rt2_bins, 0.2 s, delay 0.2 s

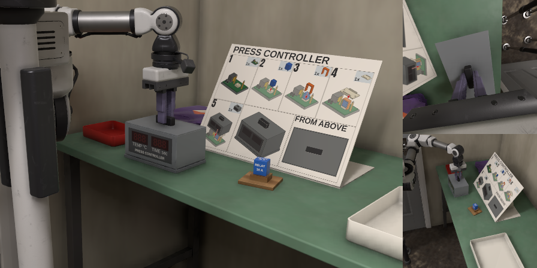R 614 12 109, 1 0 -100, -100 5 -1, 15. Base. Camera -283 -717 394, 79 55 -27, 58 -81 4

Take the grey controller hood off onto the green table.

0 127 125 156 128 128 124 255 128 128 128
